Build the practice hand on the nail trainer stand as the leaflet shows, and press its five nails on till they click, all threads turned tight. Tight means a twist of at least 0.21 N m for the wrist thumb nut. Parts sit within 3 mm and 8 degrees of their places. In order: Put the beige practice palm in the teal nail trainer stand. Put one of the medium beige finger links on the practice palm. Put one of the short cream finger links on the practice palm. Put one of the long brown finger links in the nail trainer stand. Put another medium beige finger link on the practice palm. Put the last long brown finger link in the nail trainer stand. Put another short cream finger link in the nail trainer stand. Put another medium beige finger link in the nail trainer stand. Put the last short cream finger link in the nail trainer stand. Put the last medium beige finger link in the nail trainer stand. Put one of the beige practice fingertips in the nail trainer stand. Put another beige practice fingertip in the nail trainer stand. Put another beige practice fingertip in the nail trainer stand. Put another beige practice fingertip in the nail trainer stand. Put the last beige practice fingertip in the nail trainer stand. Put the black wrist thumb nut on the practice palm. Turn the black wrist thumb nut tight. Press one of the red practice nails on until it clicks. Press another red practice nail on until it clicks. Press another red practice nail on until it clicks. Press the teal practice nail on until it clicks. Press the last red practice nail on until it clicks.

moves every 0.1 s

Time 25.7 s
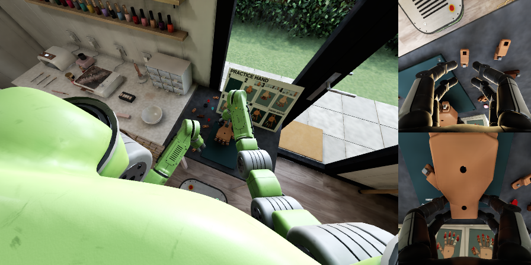C563 R545683357503600501408502538049t518466645i518532645m482530645r482469645e547618279 L496686324510599510432500573028t518522646i518478647m482478647r482522647e449624252

hold
Rt500532489i500456481
hold
hold
R500501498498500501500
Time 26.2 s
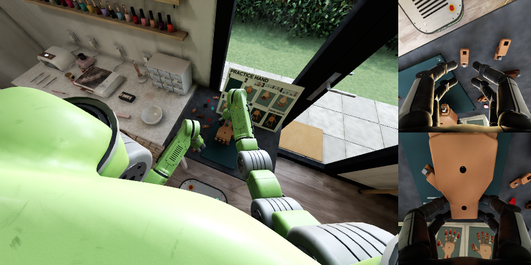C563 R545682357503600501408502538049t518466645i518531645m482530645r482469645e547617279 L496686324510599510432500573028t518522646i518478647m482478647r482522647e449624252

R501502498498500502500
R501503498
R500504499
R500505499
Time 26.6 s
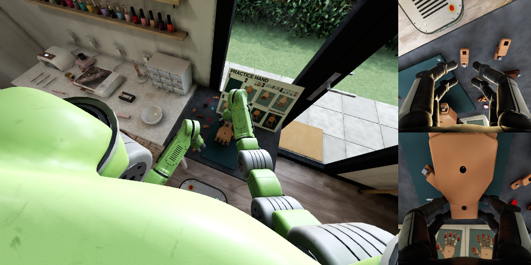C563 R545684356501600499408501538049t518466645i518531645m482530645r482469645e547617279 L496686324510599510432500573028t518522646i518478647m482478647r482522647e449624252

R500504499
R500504499
R500505499
R500504499
